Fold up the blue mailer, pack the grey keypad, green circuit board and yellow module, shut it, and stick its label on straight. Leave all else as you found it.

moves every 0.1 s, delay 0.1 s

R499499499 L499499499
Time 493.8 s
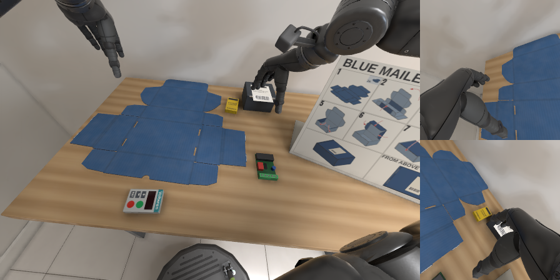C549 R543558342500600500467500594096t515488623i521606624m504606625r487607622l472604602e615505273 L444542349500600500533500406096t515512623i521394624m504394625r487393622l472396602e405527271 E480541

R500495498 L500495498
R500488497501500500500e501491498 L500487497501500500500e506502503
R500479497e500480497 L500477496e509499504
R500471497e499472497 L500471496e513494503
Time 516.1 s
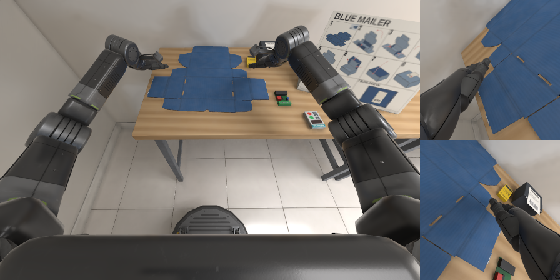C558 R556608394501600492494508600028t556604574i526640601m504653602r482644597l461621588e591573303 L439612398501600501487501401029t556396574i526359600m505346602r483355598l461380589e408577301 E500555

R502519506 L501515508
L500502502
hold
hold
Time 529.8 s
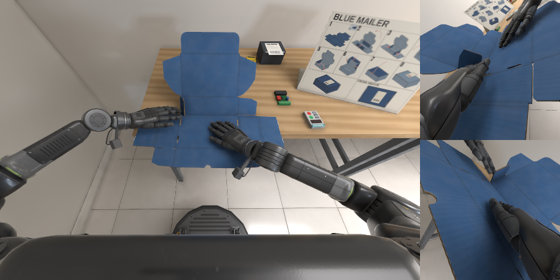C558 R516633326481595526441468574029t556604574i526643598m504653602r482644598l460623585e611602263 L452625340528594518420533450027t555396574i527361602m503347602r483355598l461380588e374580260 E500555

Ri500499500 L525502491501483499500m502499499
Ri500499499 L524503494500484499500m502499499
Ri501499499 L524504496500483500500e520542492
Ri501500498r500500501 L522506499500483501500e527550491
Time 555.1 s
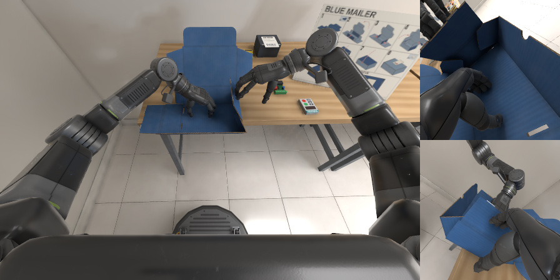C558 R537593353477597500403477498091t515494625i521600626m504601625r488602621l472601604e606575293 L490618357500600501400500499061t515490624i521413625m504414624r488413622l473411609e415581303 E500555

R518497501500501503500i500502499
R533493501500501506500i501501499
R537495501500500508500i500503498
R541502501500500511500i500504498
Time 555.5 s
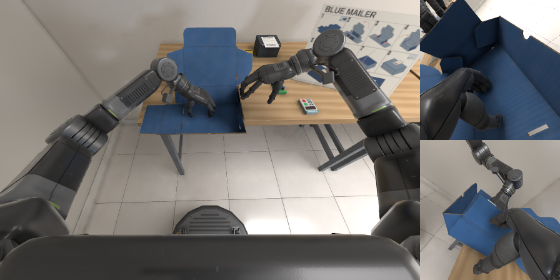C558 R544593353473596500404473499092t515493624i521598627m504601625r488602621l472601604e609575291 L490618357500600501400500499061t516490624i521413625m504414624r488413622l473411609e415581303 E500555

R541511501500500513500i500503499
R541519501500500513500m501501501
R537524501500500513500
R531526501499500511500
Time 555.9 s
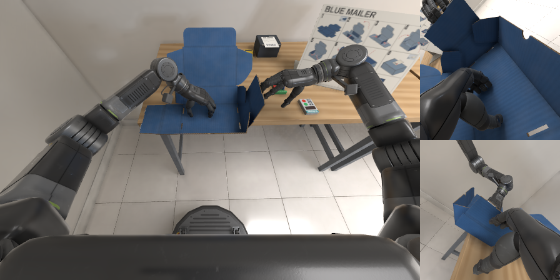C558 R560597354456590500410456499092t515493624i521598627m504602625r488602621l472601604e613578285 L490618357500600501400500499061t515490624i521413625m504414624r488413622l473411609e414581303 E500555

R524524501499499509500m500499500
R513515501
R504506500
hold
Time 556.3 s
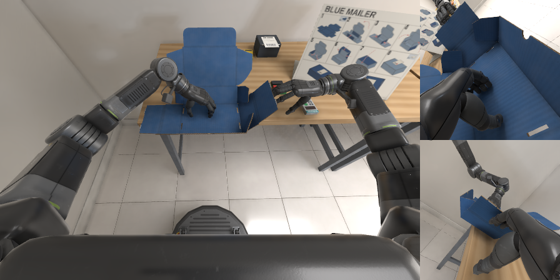C558 R568605354447585499415447498091t515493624i521598627m504601626r488602621l472601604e612582283 L490618357500600501400500499061t516490624i521413625m504414624r488413622l473411609e414581303 E500555

hold
L496513498
L496505498499500501500
L495495499499500500500
L493488500t500503501i500500501
L492482500t500499500i500503500m500503500r500502500l500501500
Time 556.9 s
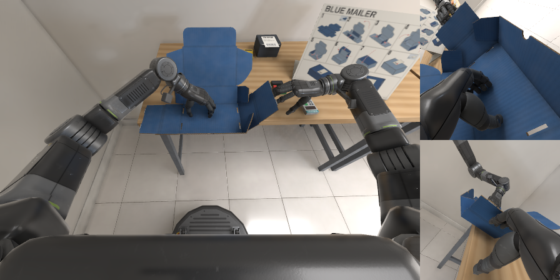C558 R568605354447585499415447499091t515493624i521598627m504601626r488602621l472601604e612582282 L489618356500600500400500499063t515491624i521413625m504413625r488413622l473411609e414581303 E500555

L488481499t500495500i500503500m500501500l500502500
L483483499t500499500i500501500m500502501r500502500l500501500
L478486499t500498500i500502500r500504500l500504500
L476491499t500489499i500507500m500504500r500506500l500506500
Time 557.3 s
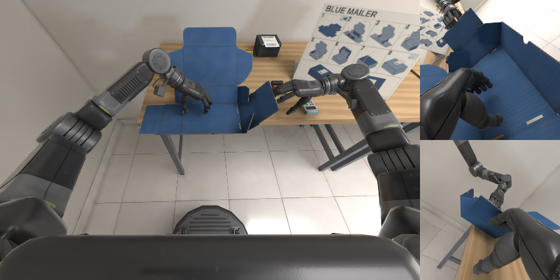C558 R568605353447585499415447498091t515493624i521598627m504601626r488602621l472601604e612582282 L485611356500600500400500499059t515489624i521415625m504415625r488415622l473413609e411578302 E500555

L474494500t500499500i500502500m500502500r500502500l500501500
L472497500t500496500i500505500m500505500r500505500l500503500
L470499500i500504500m500505500l500504500
L470499500t500496500i500505500m500505500r500505500l500504500
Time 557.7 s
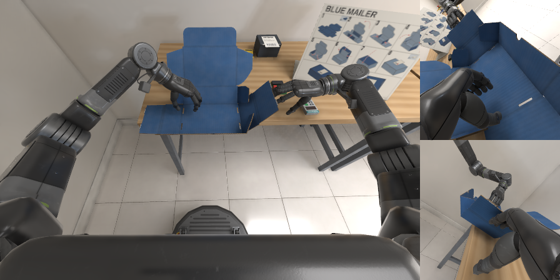C558 R568605353447585499415447499091t515493624i521598627m504601626r488602621l472601604e613582282 L475609356500600500400500499051t515485624i521420625m504418625r488419622l473417610e406577300 E500555

L477499503t500496500i500505500m500505500r500505500l500503500
L486499507t500496500i500502500m500502500r500505500l500506500
L494498515t501483497i500509499m500505499r500505500l500506500
L498497521t500497500i500504500m500505500r500504500l500502500
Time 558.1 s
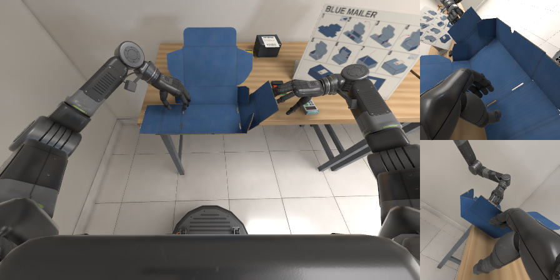C558 R568605353447585499415447499091t515493624i521598627m504601626r488602621l472601604e613582282 L466609358500600500400500499040t515480624i521426625m504425625r488426622l473423610e402577298 E500555

L500497520t500498500i500504500m500505500r500504500l500504500
L500497515t499500501i500503500m500504500r500505500l500504500
L501497507i500504500m500505500l500504500
L502497502t500497500i500504500m500505500r500505500l500505500e501495502
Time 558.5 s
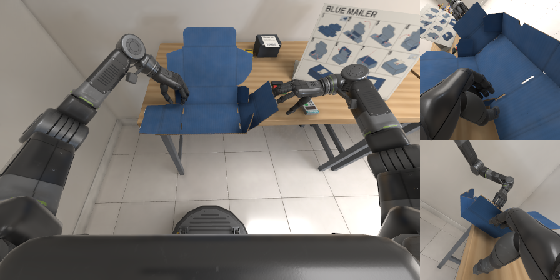C558 R568605353447585499415447499091t515493624i521598627m504601626r488602621l472601604e612582282 L466608365500600500400500499028t515474624i521432625m504430625r488432622l473429610e407574302 E500555

Re502497500 L504497498t500497500i500504500m500505500r500504500l500505500
L505497497t500497500i500504500m500505500r500505500l500506500
L505497497t500497500i500504500m500505500r500504500l500505500
L504498497t500497500i500504500m500505500r500505500l500506500
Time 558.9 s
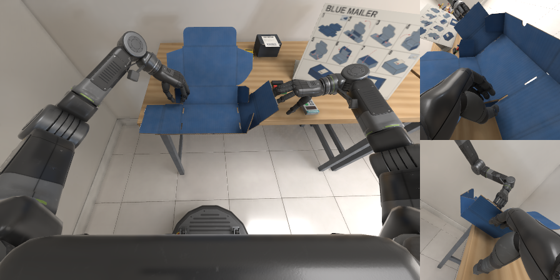C558 R568605353447585499415447498091t515493624i521598627m504601626r488602621l472601604e613581282 L467607366500600500400500499018t515470624i521437625m504437625r488438622l472435610e408573303 E500555

L503498498t500496500i500504500m500505500
Lt500496500i500504500
Lt500496500i500502500
L499499498t500493498i500503499m500502499
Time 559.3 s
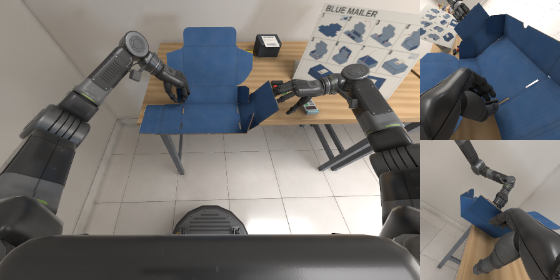C558 R568605353447585499415447499091t515493624i521598627m504601626r488602621l472601604e613581282 L469606365500600500400500499008t515466624i521442625m504443625r488442622l472441610e408573303 E500555

Lt501484494i499508497m501505498r500506500l500506500
L500499498t503473487i499515494m501509496
L500498499t505468482i499518492m501511495r500508498
Lr501507497
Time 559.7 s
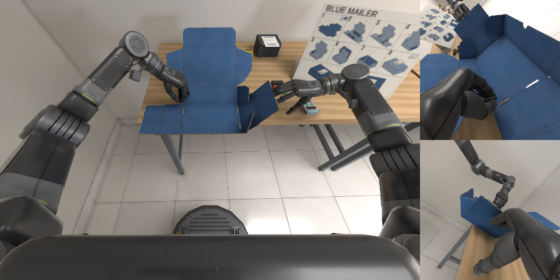C558 R568605353447585499415447499091t515493624i521598627m504601626r488602621l472601604e613581282 L469606365500600500400500499000t515459622i520446624m504445624r488445622l472445610e408573303 E500555

Li499519491
L499499499i500521490m500510495l500501500
L499499498t503471484
Lr500503499
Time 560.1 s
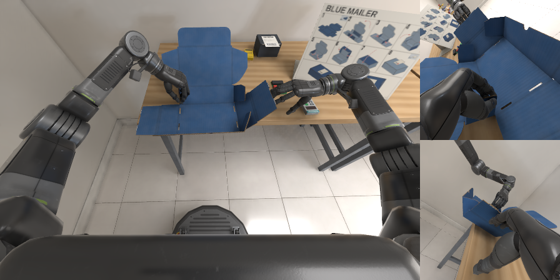C558 R568605353447585499415447499091t515493624i521598627m504601626r488602621l472601604e613581282 L469606365500600500400500499000t517457622i522445625m505447624r488449621l472447610e408573303 E500555

R497496499 L499500497
R492491499500500498500 L500501497
R488487499500500496500 L500504494
R486485498501500495500 L501507490
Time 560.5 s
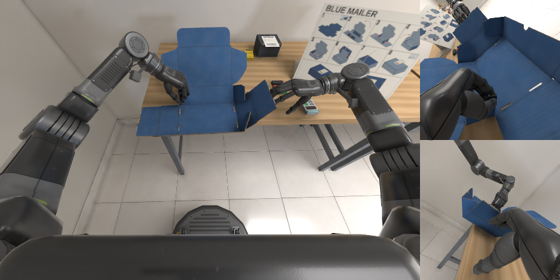C558 R567604353448585499415448499091t515493624i521598627m504601626r488602621l472601604e613581282 L469606364500600500400500499000t517457622i521445625m504447624r488449621l472448610e407573302 E500555

R486485498501501495500 L500511488
R486486498500501495500 L500513488
R486488499500500495500 L499514489
R486489499500500495500 L499516491t501471484i498523489m501508497
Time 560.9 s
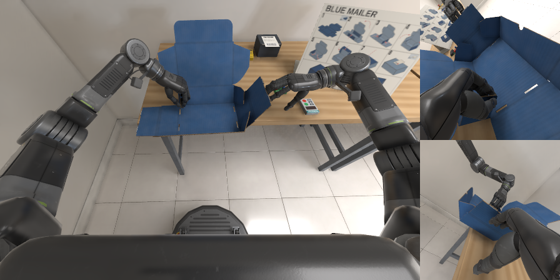C558 R562599353454589500411454499091t515493624i521598627m504601626r488602621l472601604e614579282 L470610361500600501400500499000t517457622i521444625m504448624r488450621l472448610e405576300 E500555

R486490499500500496500m499501499 L499516493
R487491499500500496500 L499515495
R487492499500500496500 L498513497
R489493500501500496500 L498512498t499472485i498524487m500508496
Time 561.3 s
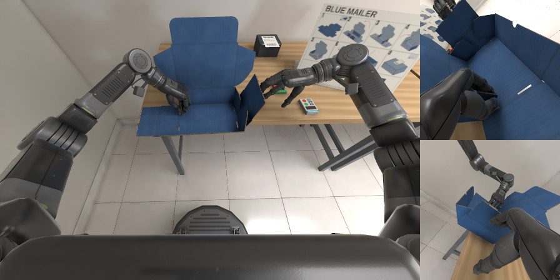C558 R557595353459591499409459499091t515493624i521598627m504601625r488602621l472601604e613577284 L470615359500600501400500499000t518456622i521444626m505448624r488451620l472448610e404579298 E500555

R492495500m500501500 L498510499
R495497499500500499500
R498498499
hold
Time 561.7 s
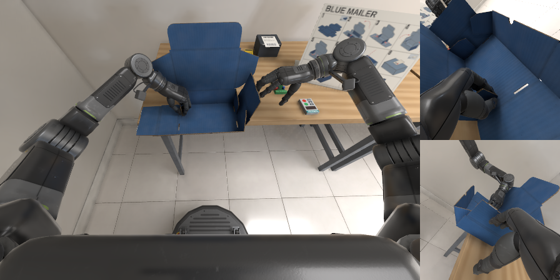C558 R555594353463593500407463499091t515493624i521598627m504601625r488602621l472601604e613576285 L470617359500600501400500499000t518457622i521444625m504448624r488451620l472448610e404580298 E500555

hold
Lt498472484i498524487m500507497
hold
R499498498
Lt497472484
hold
Rm501500500
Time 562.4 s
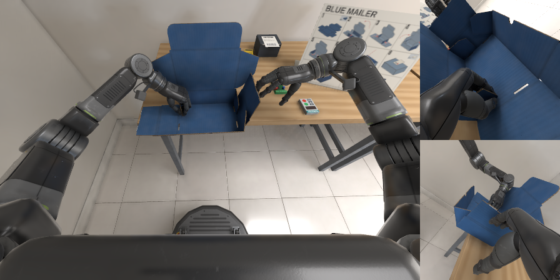C558 R555593353463593500407463499092t515493624i521598627m504601625r488602621l472601604e613576285 L470617358500600501400500499000t518457622i521444625m504448624r488451620l472448610e404580298 E500555

hold
Lt496473485i498525487
L498503500
L498506500
L499509500
L499511499
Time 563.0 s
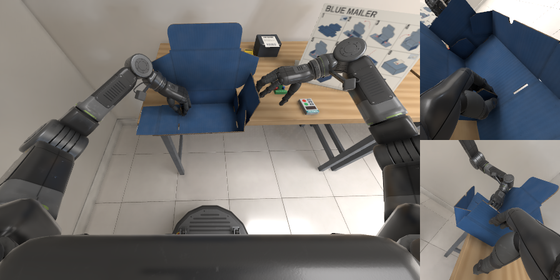C558 R555593353463593500407463499091t515493624i521598627m504601625r488602621l472601604e613576285 L470618359500600501400500499000t518457622i521444625m504448624r488451620l472448610e404580298 E500555

L498513499t495473485i499523488
Rm499500500 Lt503470482i499520490m501507496r500502499
hold
hold
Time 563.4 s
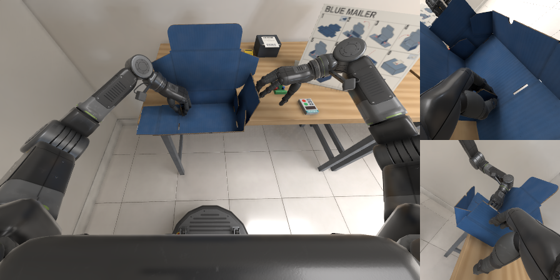C558 R555593353463593500407463499091t515493624i521598627m504601625r488602621l472601604e613576286 L470618359501600501400501499000t517457622i520445625m504449623r488451620l472448610e404580298 E500555

R487498502500499497500t500499500i500504499m500501500r500501500 L498514500
R474496503500499494500t500498500i500505499m500502500 L498515500499499501500
R464494503500499491500r500501500 L498516500
R462494502500501490500t500498499i500504499m500504500r500503500l500502499e488491516 L497517499
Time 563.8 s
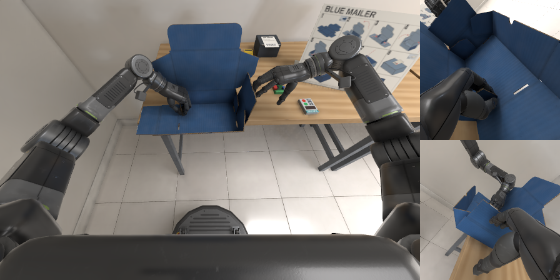C558 R550593354466594500406466498094t515492624i521600626m504601625r488602621l472601604e611576288 L470618359501600501400501499000t519457622i520445625m504449623r488452620l472448610e404581299 E500555

R462497497500504490500e493492510 L497518499499500502500
R465502491500509491500t500498499i500503499m500505500
R472507482500515494500t500498500i500505498r500502500l500501499
R479510475500521499500t500500501m501503500r499500500
